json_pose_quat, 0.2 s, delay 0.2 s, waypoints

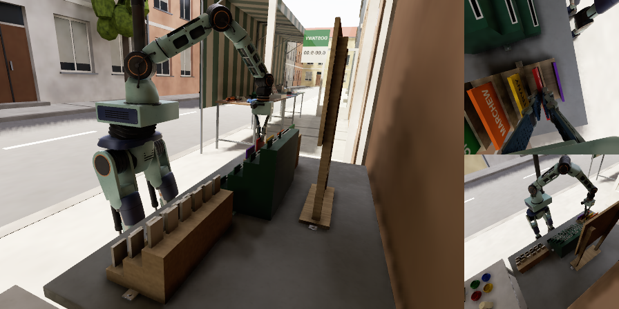R 447 371 133, 1 0 -100, -100 4 -1, 6. Base. Camera 763 -888 422, -33 90 -29, 93 36 4
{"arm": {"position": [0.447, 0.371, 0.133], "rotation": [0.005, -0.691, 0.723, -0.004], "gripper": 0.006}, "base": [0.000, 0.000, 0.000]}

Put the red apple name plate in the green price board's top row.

{"arm": {"position": [0.472, 0.332, 0.222], "rotation": [0.004, -0.691, 0.723, -0.004], "gripper": 0.000}}
